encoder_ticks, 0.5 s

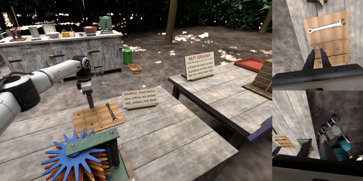R joints 115 52 -103 93 -45 91 100, 414 -191 263, -25 43 -87, -86 -51 0, 50. L joints 83 40 -85 35 -94 86 -53, 592 476 59, 0 0 -100, -73 -68 0, 24. Torso joints 325. Base. Camera 153 31 534, 78 30 -55, 35 -94 0
3351,2644,879,3102,1531,3085,3190,50,2990,2506,1086,2442,982,3028,1445,24,325,0,0,2048

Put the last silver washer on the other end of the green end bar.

3351,2643,879,3101,1531,3085,3190,50,2944,2482,1088,2395,987,2980,1421,24,325,0,0,2048
